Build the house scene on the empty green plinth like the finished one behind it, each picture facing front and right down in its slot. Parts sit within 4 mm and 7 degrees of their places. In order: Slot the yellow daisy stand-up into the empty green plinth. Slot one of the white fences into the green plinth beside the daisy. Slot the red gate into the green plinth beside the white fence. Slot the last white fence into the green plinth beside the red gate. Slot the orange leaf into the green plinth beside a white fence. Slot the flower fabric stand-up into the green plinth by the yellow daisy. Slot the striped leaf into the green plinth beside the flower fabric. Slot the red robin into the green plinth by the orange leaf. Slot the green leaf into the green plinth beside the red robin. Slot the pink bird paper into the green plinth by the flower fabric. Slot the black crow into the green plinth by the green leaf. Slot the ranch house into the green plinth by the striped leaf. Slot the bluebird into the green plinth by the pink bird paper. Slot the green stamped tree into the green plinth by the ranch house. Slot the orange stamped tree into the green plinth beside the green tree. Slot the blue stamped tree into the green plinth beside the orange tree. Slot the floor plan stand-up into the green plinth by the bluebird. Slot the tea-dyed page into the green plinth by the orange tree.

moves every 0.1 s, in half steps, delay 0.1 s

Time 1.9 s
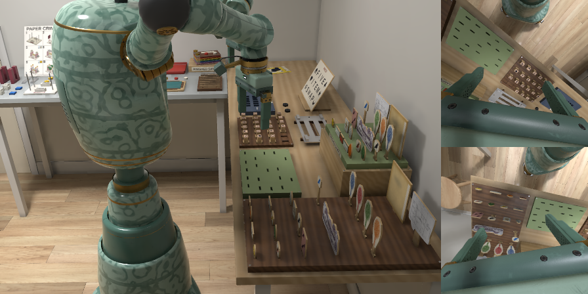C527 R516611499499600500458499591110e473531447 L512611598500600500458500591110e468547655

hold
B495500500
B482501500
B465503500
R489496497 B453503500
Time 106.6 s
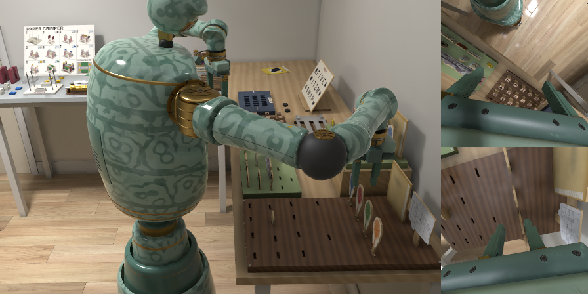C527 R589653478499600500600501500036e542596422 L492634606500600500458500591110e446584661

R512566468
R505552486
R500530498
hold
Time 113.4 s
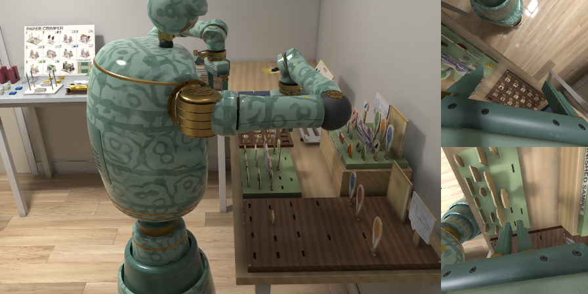C527 R550645548499600500600501501019e563598477 L492634606500600500458500591110e446584661

R543504400
R545506400
R545506400
R544504398498502499518
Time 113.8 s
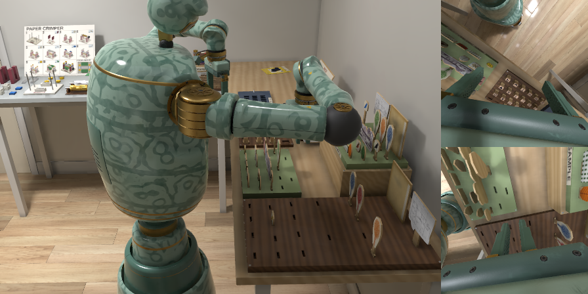C527 R559646528499600500600501501019e560597455 L492634606500600500458500591110e446584661

R542504398
R543504400500500500500
R543506402
R543506402
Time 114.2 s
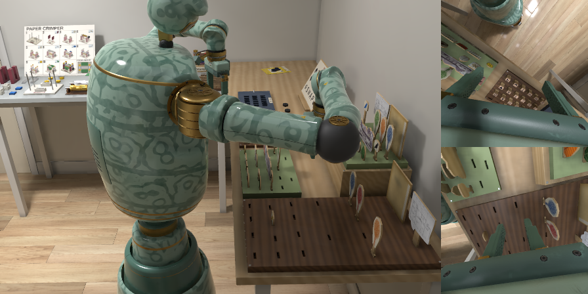C527 R568647507499600501600501501037e552596436 L492634606500600500458500591110e446584661

R543504400
R543504400
R543504400
R543504402
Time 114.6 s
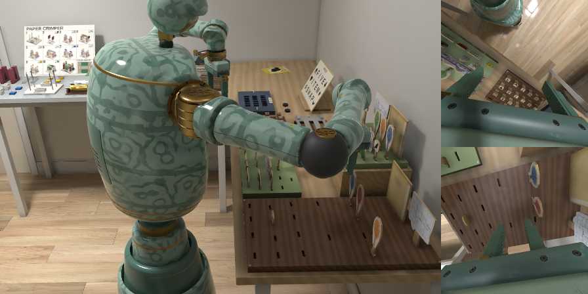C527 R577649486499600501600501501037e543595422 L492634606500600500458500591110e446584661

R545504400
R543506400
R543510400498500499500
R537528412
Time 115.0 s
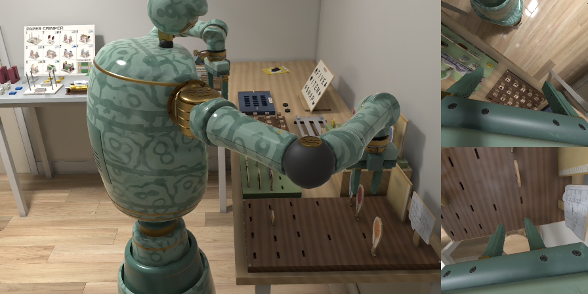C527 R585650468498600501600502501037e536595416 L492634606500600500458500591110e446584661

R530556432
R518568458
R508562482
R501542496
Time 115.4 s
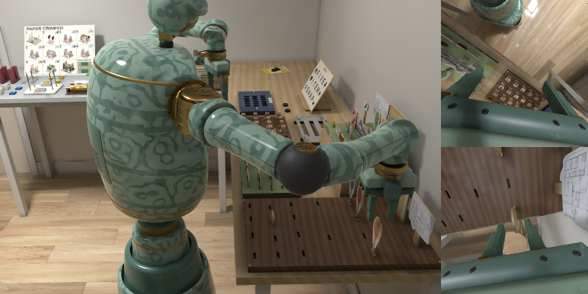C527 R591662456499600500600501501037e533597413 L492634606500600500458500591110e446584661

R498520500
hold
hold
R500498500
hold
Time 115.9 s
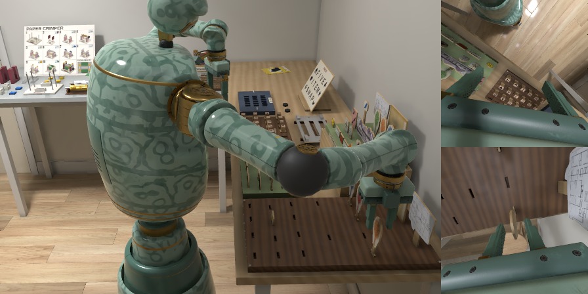C527 R591665456499600500600501501037e533598413 L492634606500600500458500591110e446584661

R499498502
R499498502500500500464
hold
hold
hold
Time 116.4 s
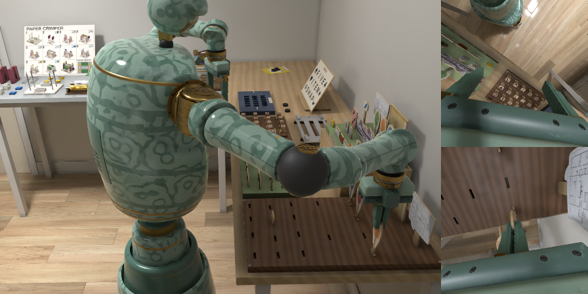C527 R591665456499600500600501501003e533598414 L492634606500600500458500591110e446584661

R498494500
R498468500
R499438502
R494410510
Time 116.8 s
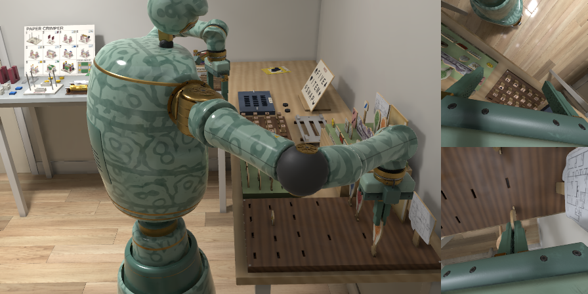C527 R591659456499600500600501501003e533597413 L492634606500600500458500591110e446584661

R487404522
R471434555
R456474586
R448500602
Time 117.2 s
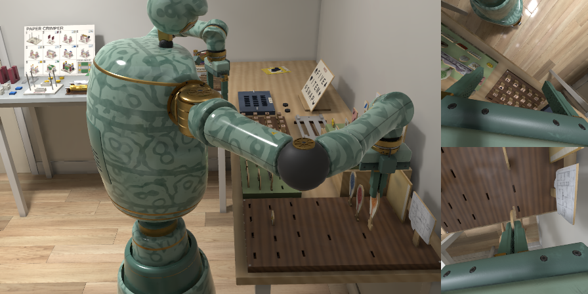C527 R585645466500600500600500501003e535595415 L492634606500600500458500591110e446584661

R446510605
R446514603e538502536
R446514603
R446512605
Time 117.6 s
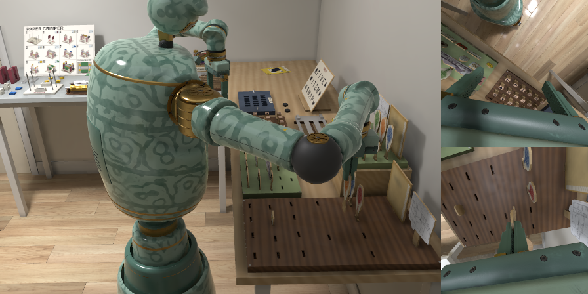C527 R574648488499600499600501501003e543596423 L492634606500600500458500591110e446584661

R448514604
R448514604
R446514605502500500500
R446512603
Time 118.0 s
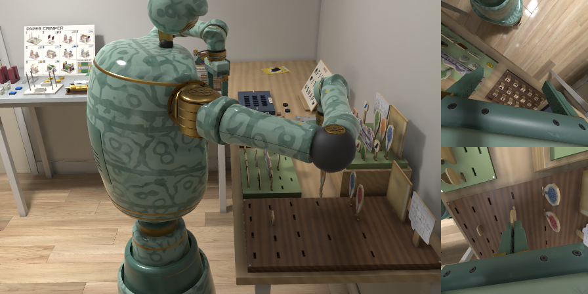C527 R565650506499600499600501500003e551598433 L492634606500600500458500591110e446584661

R448512602
R446512603
R448514602
R448514602
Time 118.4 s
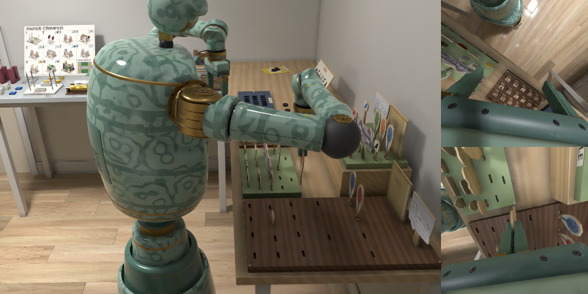C527 R554653528500600499600500500003e560601453 L492634606500600500458500591110e446584661

R451516597
R458518579
R471518555
R484512527
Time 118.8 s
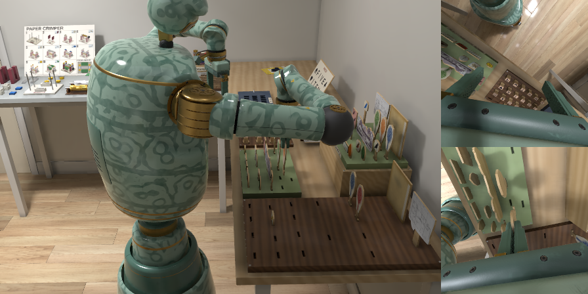C527 R544657547500600499600500501003e562605477 L492634606500600500458500591110e446584661

R496504507
hold
hold
R500514500
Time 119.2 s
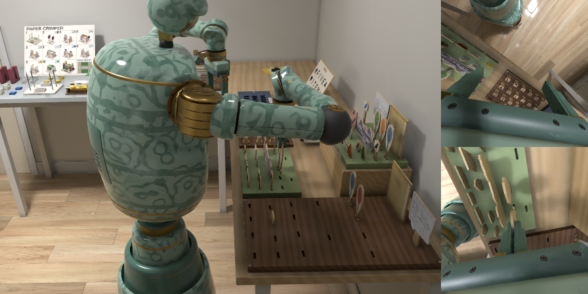C527 R543658548500600500600500500003e562606478 L492634606500600500458500591110e446584661

R500528500
R500528500
R500520500
R500518498
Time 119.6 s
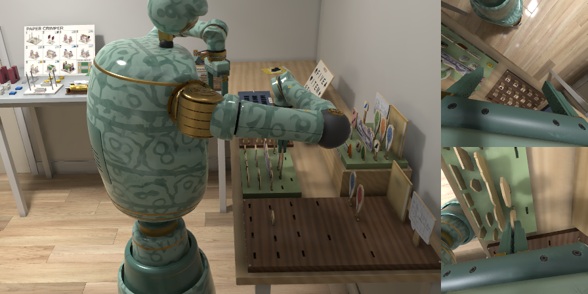C527 R543662548499600500600501501003e562609478 L492634606500600500458500591110e446584661

R500520498
R500512500
hold
hold
R500504500500500500510
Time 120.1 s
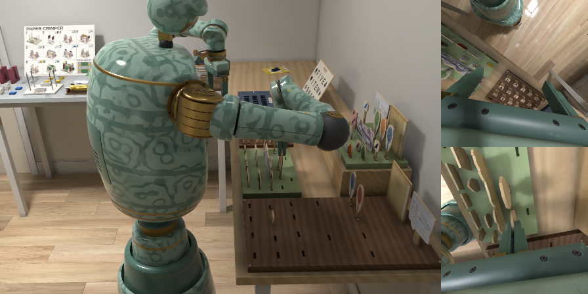C527 R543665548500600500600500501003e561610478 L492634606500600500458500591110e446584661

R500504500500500500505
hold
hold
R500492500
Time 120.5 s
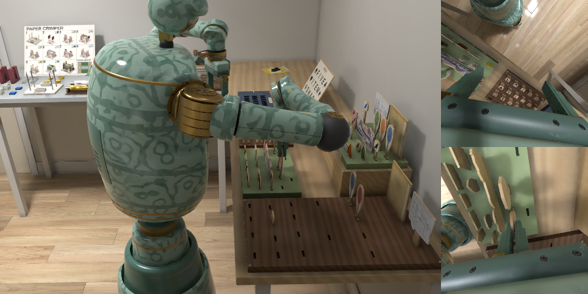C527 R543665548500600500600500501006e561610478 L492634606500600500458500591110e446584661

R500484500
R500478500
R498474499
R498472499
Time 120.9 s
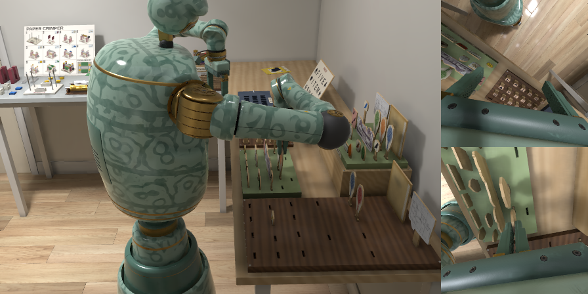C527 R543662548500600500600500501006e562608478 L492634606500600500458500591110e446584661

R500470500
R502460500
R501444498
R518442483500500500513e503470481
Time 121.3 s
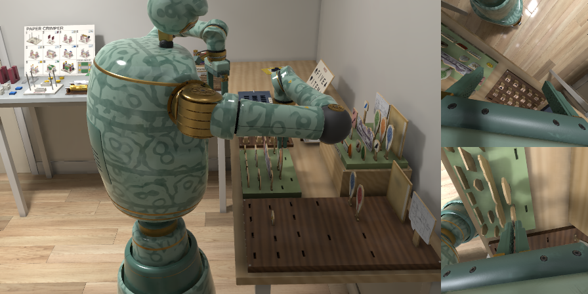C527 R544655548500600500600500500006e563603478 L492634606500600500458500591110e446584661

R549456458
R575478439
R586492433
R588502432500500500518
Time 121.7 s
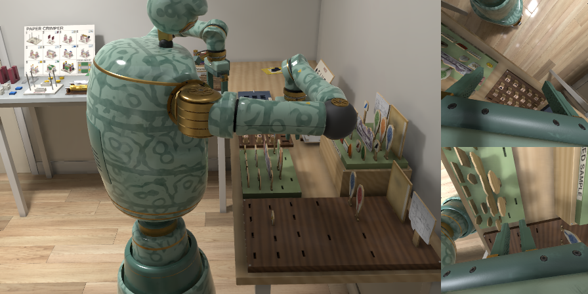C527 R555647539499600500600501501019e562598465 L492634606500600500458500591110e446584661

R587502430
R587502430
R585504429
R584506427
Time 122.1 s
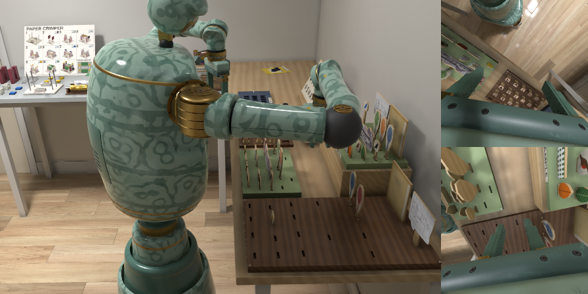C527 R573648525499600500600501501037e560596452 L492634606500600500458500591110e446584661

R584506425
R569524437
R547560457
R523578478
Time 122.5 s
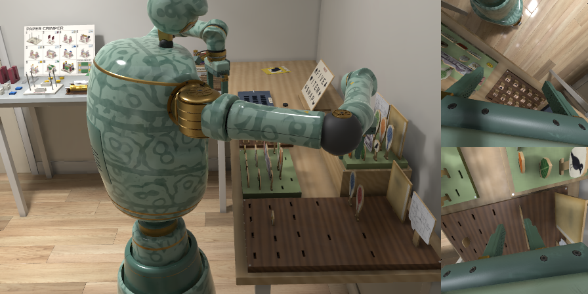C527 R589652511499600500600501500037e557598446 L492634606500600500458500591110e446584661

R508570492
R500546500
hold
R498504500
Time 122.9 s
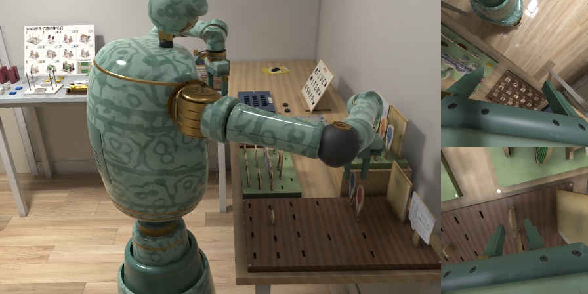C527 R591665510499600500600501500037e557603446 L492634606500600500458500591110e446584661

hold
hold
R498498500
R496498501500500500464
hold
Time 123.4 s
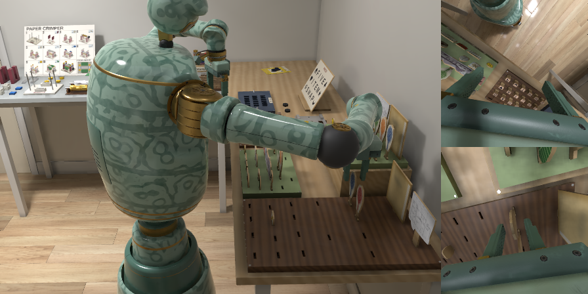C527 R591665510499600500600501501025e557603446 L492634606500600500458500591110e446584661

hold
hold
R500494500
R500470500
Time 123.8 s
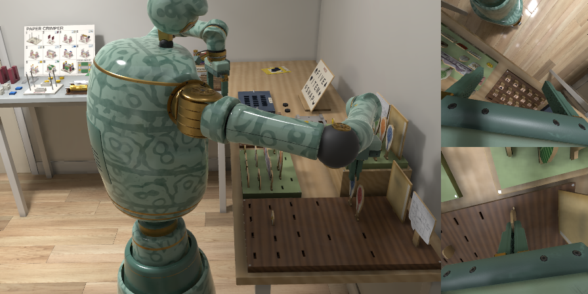C527 R590664510499600500600501500003e557603446 L492634606500600500458500591110e446584661

R498440500
R489414505
R476406510
R447440526
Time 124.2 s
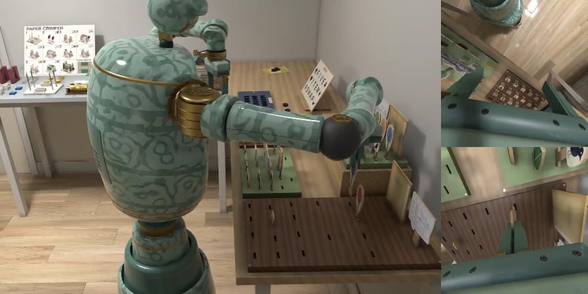C527 R588649511500600500600500500003e557595445 L492634606500600500458500591110e446584661

R418482542
R403512550
R402522552e509528529
R400526552
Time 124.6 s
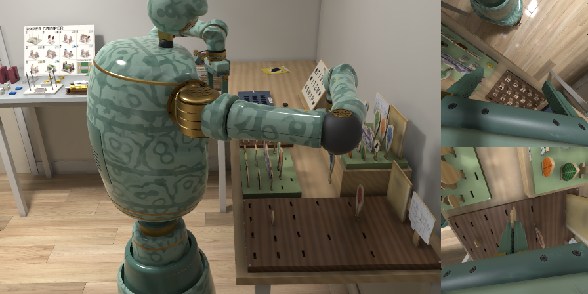C527 R570649520500600500600500500003e558597448 L492634606500600500458500591110e446584661

R401526550
R401526550
R407526549
R425526538
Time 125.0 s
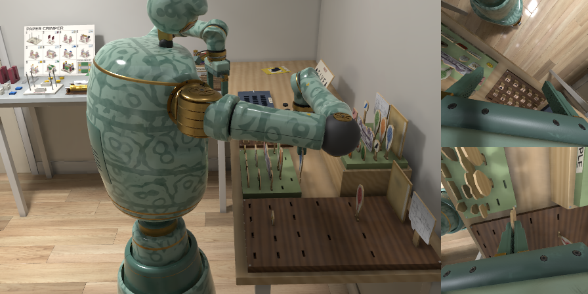C527 R550654530500600500600500500003e561603459 L492634606500600500458500591110e446584661

R447524526
R472516513
hold
hold
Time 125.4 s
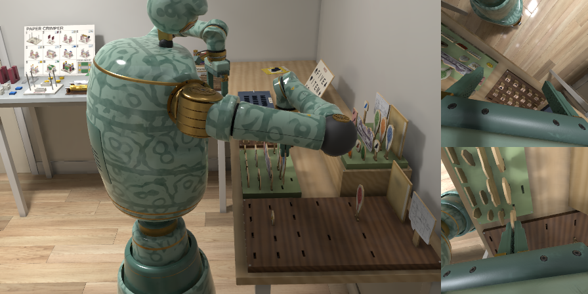C527 R543658534500600500600500500003e561606463 L492634606500600500458500591110e446584661

hold
R498514499
R498528499
R498530500
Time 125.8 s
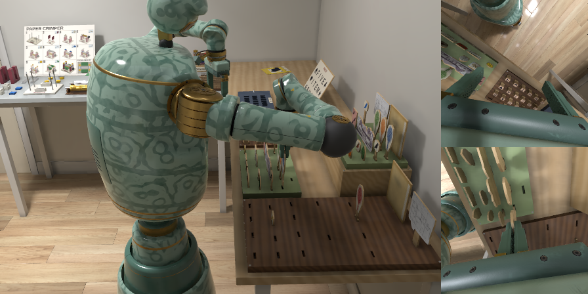C527 R543660534500600500600500501003e561607463 L492634606500600500458500591110e446584661

R498522500
R500518500500500500500
R500516500
R500510500
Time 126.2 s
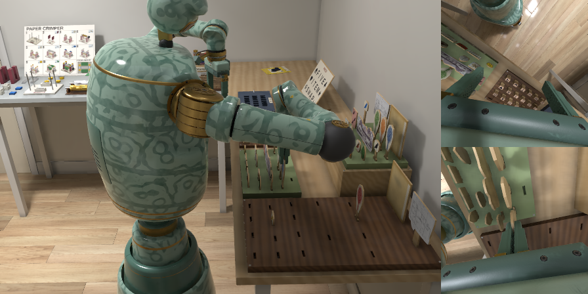C527 R543664534499600500600501500003e561609463 L492634606500600500458500591110e446584661

hold
hold
R500506498500500500510
R498506499500500500505
hold
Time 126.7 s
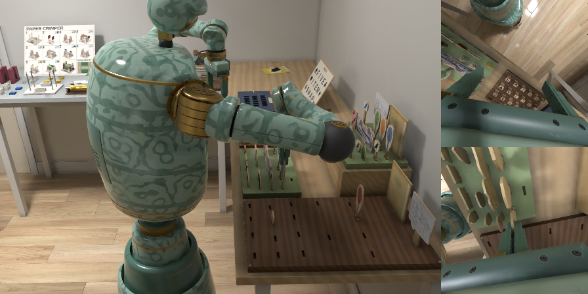C527 R543665534500600500600500500008e560610463 L492634606500600500458500591110e446584661

hold
R500492500
R500484500
R500478500
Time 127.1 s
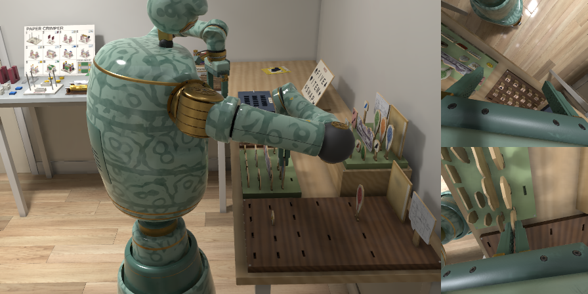C527 R543665534499600500600501500006e561609463 L492634606500600500458500591110e446584661

R500476500
R500472500
R498470500
R500460498
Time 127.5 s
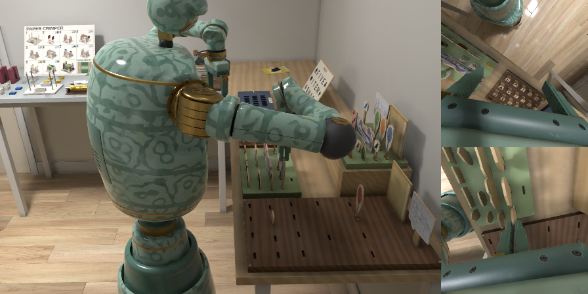C527 R543660534500600500600500500006e561606464 L492634606500600500458500591110e446584661

R501444498
R516438483500500500513
R540442463
R562458443
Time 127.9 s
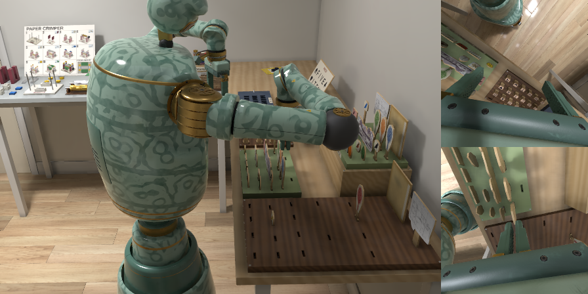C527 R545648532500600500600500501019e561599459 L492634606500600500458500591110e446584661

R575478431
R580494426
R582500425
R582500425498500500522
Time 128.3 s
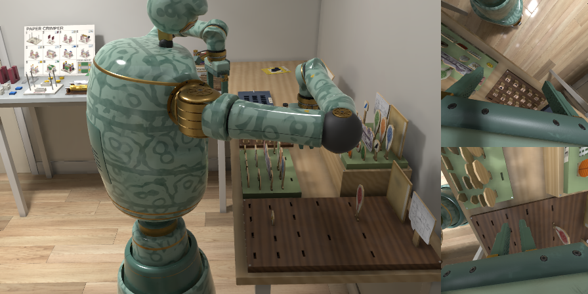C527 R561645518499600500600501500019e556595444 L492634606500600500458500591110e446584661

R582498425
R580500426
R580500426
R582500425
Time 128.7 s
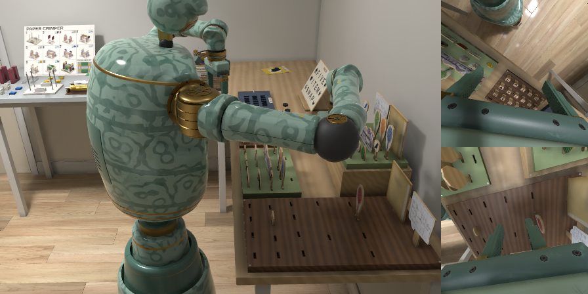C527 R578644502498600500600502500041e552593434 L492634606500600500458500591110e446584661

R582498425
R582498425
R581500428
R583500427
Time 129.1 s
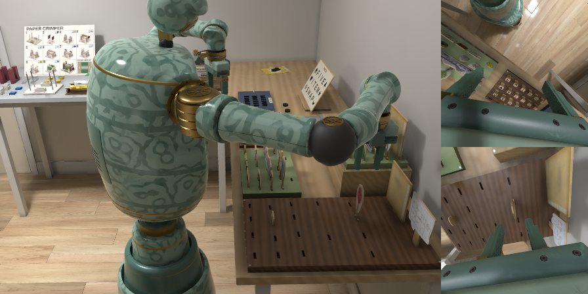C527 R593644489498600500600502500041e550593431 L492634606500600500458500591110e446584661

R582500425
R580502426
R579508428
R568530441
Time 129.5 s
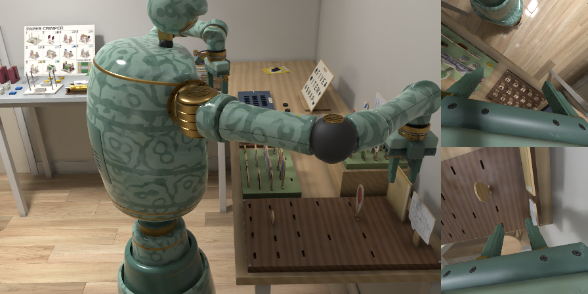C527 R612645471498600500600502500041e552592435 L492634606500600500458500591110e446584661

R544566464
R522582482
R509572494
R500546502
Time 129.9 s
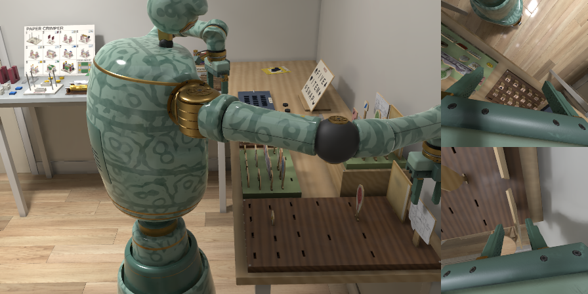C527 R621656464498600500600502500041e554596438 L492634606500600500458500591110e446584661

hold
R499504502
hold
hold
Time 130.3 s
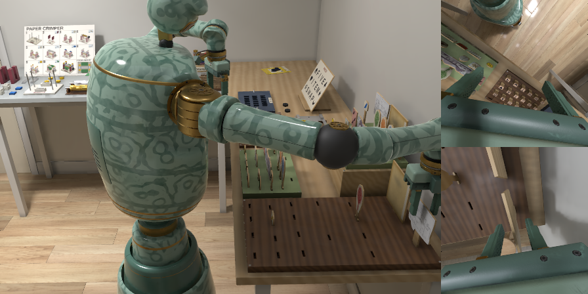C527 R621662464499600500600501500041e554599439 L492634606500600500458500591110e446584661

R500500500500500500460
hold
hold
hold
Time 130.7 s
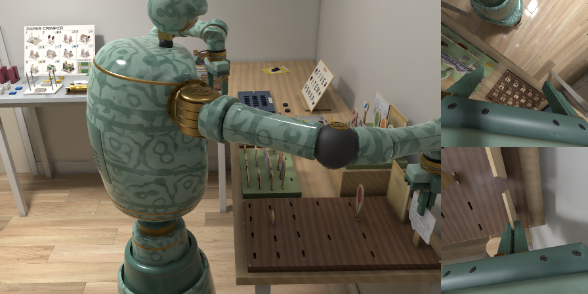C527 R621662464499600500600501500003e554599439 L492634606500600500458500591110e446584661

R498482500
R498454500
R494424501
R485404508
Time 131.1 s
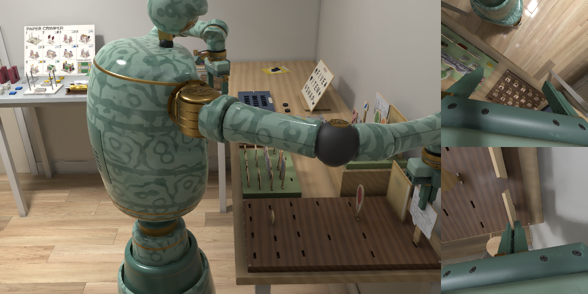C527 R621654465499600500600501500003e554595438 L492634606500600500458500591110e446584661

R468402521
R446416539500500500500
R428430551
R420438558
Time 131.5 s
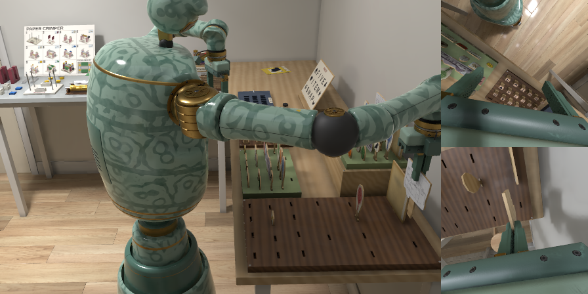C527 R611636472500600500600500500003e550588432 L492634606500600500458500591110e446584661

R418444558
R415448563
R415462565
R415484569
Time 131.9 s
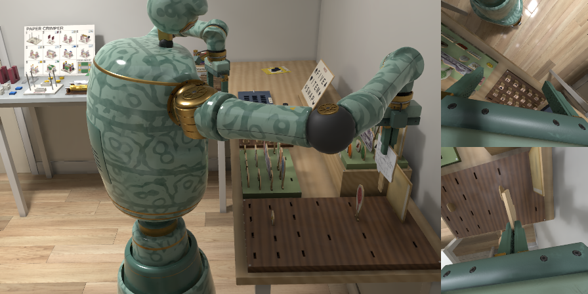C527 R594626484500600499600500500003e548585430 L492634606500600500458500591110e446584661

R418506577
R427520587
R441528593
R451532599
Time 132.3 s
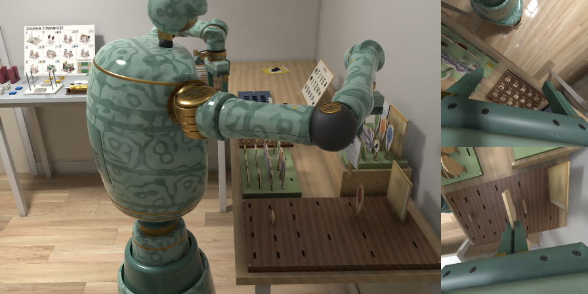C527 R579628501500600499600500500003e552586436 L492634606500600500458500591110e446584661

R458532602
R461530605e537526579
R465530604
R465532606
